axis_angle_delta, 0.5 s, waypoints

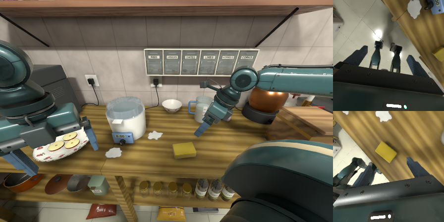R 317 -356 171, 32 21 -92, 44 -90 -5, 96. L 384 54 217, 0 0 -100, 0 -100 0, 110. Camera 104 -49 453, 71 -47 -53, -55 -83 0

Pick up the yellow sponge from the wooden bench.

right position: 2.3 2.3 -6.7; rotation: -0.17 -0.10 0.98 28.3; gripper: 9.0
left position: -2.3 10.4 0.0; rotation: 0.78 0.62 -0.03 0.3
